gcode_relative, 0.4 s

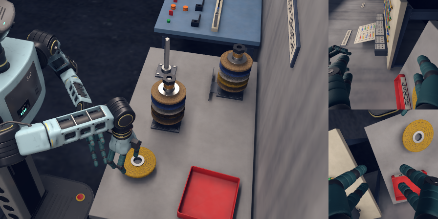R 525 -139 309, 0 0 -100, 26 97 0, 55, tips 19 -36 131, 19 36 131, -19 36 131, -19 -36 131. L 381 -33 158, 56 -83 -5, -3 4 -100, 112, tips 19 66 131, 19 -66 131, -19 -66 131, -19 66 131. Base. Camera 795 -796 1291, -15 67 -73, 97 24 2

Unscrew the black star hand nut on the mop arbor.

T1 G91 G1 X0.0 Y-2.1 Z-0.3 A0.2 B0.0 C0.0 S55.2
T2 G91 G1 X-0.2 Y-1.9 Z0.1
M100 (base) 2.1 20.0 0.1
